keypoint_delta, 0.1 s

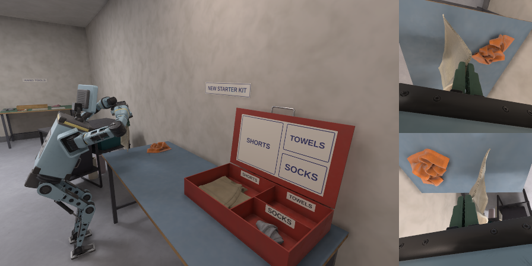R -649 411 1794, 5 91 42, -77 30 -57, 2. L -784 409 1983, 36 93 3, 78 -31 55, 4. Base. Camera 1561, 0 26 97, 100 -1 0

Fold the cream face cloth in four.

R485510489493504492500500496 L484510489499501501491502496 B500500500
